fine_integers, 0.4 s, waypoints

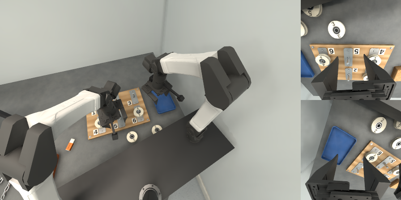R 302 -264 889, 11 3 -99, -24 97 1, 75. L 303 0 849, 10 -4 -99, 10 99 -3, 75. Camera 13 -33 1490, 45 -25 -86, -49 -87 0
30191,-26366,88865,-3630,30069,325,7500,30266,-29,84941,1547,30365,-488,7500

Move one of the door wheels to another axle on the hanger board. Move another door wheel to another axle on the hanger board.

33494,-14500,82412,-7387,28157,895,7500,37151,7352,83567,7162,28048,-1040,7500
